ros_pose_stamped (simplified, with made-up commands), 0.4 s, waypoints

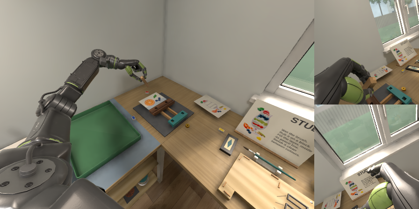R 391 -300 462, 67 51 -54, 57 -82 -5, 96, tips 15 -12 123, 21 106 124, 4 106 125, -13 107 122, -28 104 102. L 564 386 309, 14 -57 -81, -70 52 -49, 10, tips 15 -34 124, 23 -59 125, 7 -59 126, -11 -43 56, -22 -42 51. Base. Head 29 41. Camera 96 41 627, 66 36 -66, 48 -88 0
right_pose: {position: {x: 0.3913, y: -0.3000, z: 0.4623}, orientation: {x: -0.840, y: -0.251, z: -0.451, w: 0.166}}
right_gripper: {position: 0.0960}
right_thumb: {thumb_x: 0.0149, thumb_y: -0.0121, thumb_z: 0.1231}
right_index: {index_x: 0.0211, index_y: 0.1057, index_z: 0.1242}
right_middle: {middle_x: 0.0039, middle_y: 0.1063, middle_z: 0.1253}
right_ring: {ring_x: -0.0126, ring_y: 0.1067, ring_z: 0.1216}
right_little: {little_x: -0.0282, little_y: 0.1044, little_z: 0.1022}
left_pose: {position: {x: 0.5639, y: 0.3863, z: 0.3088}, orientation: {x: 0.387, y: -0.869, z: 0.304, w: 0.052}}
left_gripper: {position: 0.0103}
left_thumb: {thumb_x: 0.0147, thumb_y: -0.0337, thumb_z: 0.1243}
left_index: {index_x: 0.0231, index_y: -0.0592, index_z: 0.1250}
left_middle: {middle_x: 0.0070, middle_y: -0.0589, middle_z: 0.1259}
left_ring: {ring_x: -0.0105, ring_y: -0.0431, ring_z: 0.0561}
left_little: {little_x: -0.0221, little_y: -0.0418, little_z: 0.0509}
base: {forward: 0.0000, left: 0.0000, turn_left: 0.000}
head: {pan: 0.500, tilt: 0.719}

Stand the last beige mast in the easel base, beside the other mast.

right_pose: {position: {x: 0.3908, y: -0.2999, z: 0.4628}, orientation: {x: -0.840, y: -0.251, z: -0.451, w: 0.166}}
left_pose: {position: {x: 0.5623, y: 0.4113, z: 0.3474}, orientation: {x: 0.494, y: -0.791, z: 0.343, w: 0.110}}
left_gripper: {position: 0.0000}
left_thumb: {thumb_x: 0.0158, thumb_y: -0.0587, thumb_z: 0.1143}
left_index: {index_x: 0.0218, index_y: -0.0493, index_z: 0.1216}
left_middle: {middle_x: 0.0053, middle_y: -0.0452, middle_z: 0.1193}
left_ring: {ring_x: -0.0103, ring_y: -0.0429, ring_z: 0.0560}
left_little: {little_x: -0.0214, little_y: -0.0410, little_z: 0.0516}
base: {forward: 0.0002, left: -0.0002, turn_left: -0.001}
head: {pan: 0.489, tilt: 0.721}
